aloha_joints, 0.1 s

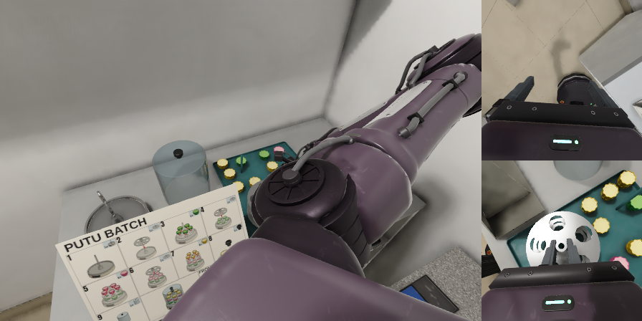R joints 61 123 -123 102 -5 26 -127, 186 -565 111, 50 18 -85, 35 -94 0, 20. L joints 24 -4 18 76 -52 -103 37, 543 244 97, 0 0 -100, 0 -100 0, 110. Torso joints 856. Base. Head -66 45. Camera 86 -78 750, 28 -65 -70, -92 -40 0
[0.416, -0.064, 0.310, 1.330, -0.914, -1.799, 0.641, 1.00, 1.071, 2.146, -2.153, 1.775, -0.093, 0.455, -2.213, 0.18, 0.856, 0.000, 0.000, 0.000, -1.157, 0.779]

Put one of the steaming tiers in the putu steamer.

[0.415, -0.064, 0.310, 1.330, -0.915, -1.798, 0.640, 1.00, 1.068, 2.148, -2.148, 1.775, -0.095, 0.458, -2.212, 0.11, 0.856, 0.000, 0.000, 0.000, -1.156, 0.780]
